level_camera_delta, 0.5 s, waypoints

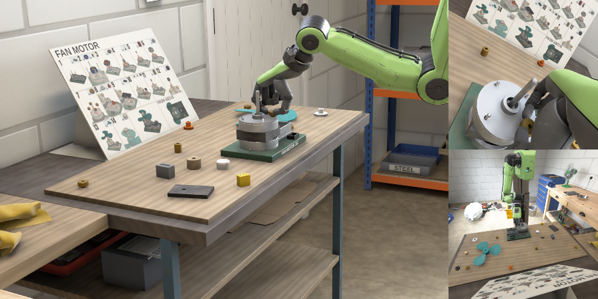R 98 391 1556, -1 100 0, -73 -1 69, 5, tips 18 32 106, 19 62 108, 6 43 70, -10 41 62. Base. Camera 491, -1 29 96, 100 4 0

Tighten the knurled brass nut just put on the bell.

R503501503500501499506t490497500i507503500m500500499r500500500 B500500499
